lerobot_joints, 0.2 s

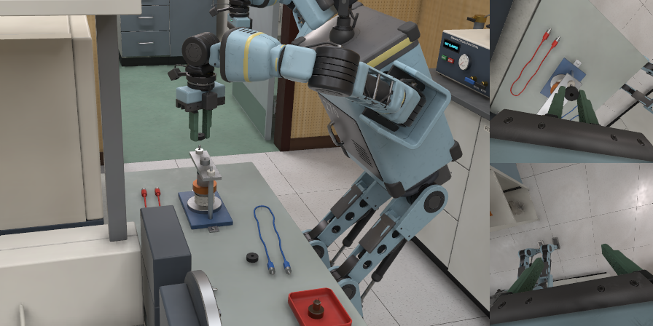R joints 60 115 -6 127 123 -96 31, 305 -421 215, 0 0 -100, 0 -100 0, 110. L joints 149 30 -112 79 -65 89 157, 584 199 177, 1 0 -100, -92 -38 -1, 24. Torso joints 359. Base. Camera 901 1500 716, -29 -86 -42, -95 30 4
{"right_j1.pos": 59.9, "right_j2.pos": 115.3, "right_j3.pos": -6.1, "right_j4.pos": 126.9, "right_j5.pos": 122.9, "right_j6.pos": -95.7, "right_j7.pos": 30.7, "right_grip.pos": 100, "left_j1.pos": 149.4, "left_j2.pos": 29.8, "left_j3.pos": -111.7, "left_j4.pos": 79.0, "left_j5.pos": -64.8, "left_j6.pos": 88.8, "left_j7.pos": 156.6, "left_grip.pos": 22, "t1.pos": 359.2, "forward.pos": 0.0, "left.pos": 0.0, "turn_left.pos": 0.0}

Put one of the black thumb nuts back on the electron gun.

{"right_j1.pos": 59.9, "right_j2.pos": 115.3, "right_j3.pos": -6.1, "right_j4.pos": 126.9, "right_j5.pos": 122.9, "right_j6.pos": -95.7, "right_j7.pos": 30.7, "right_grip.pos": 100, "left_j1.pos": 149.1, "left_j2.pos": 30.0, "left_j3.pos": -111.8, "left_j4.pos": 79.4, "left_j5.pos": -65.1, "left_j6.pos": 88.2, "left_j7.pos": 156.8, "left_grip.pos": 13, "t1.pos": 359.2, "forward.pos": -0.1, "left.pos": 0.1, "turn_left.pos": 0.0}
